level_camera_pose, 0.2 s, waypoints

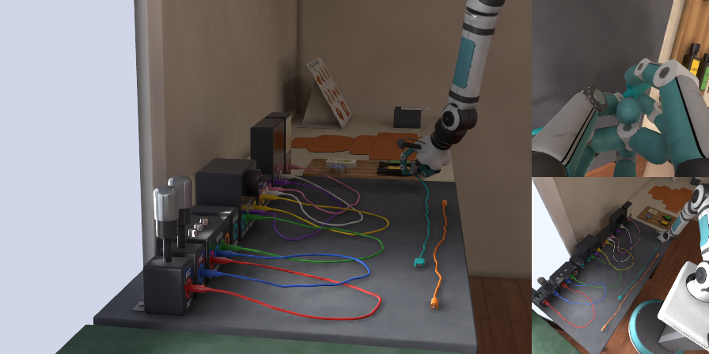R 405 485 2228, -33 73 60, 72 -21 66, 19, tips 0 13 127, 22 -9 146, 12 19 146, 14 -9 106, 22 8 82. Base. Camera 519, 0 21 98, 100 0 0
R601621807467573560572479566019t500500500i500500500m500500500r500500500l500500500 B500500500

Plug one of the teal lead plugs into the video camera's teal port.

R599620808457573553561479577027t500515476i493516494m503482493r498493488l499498512
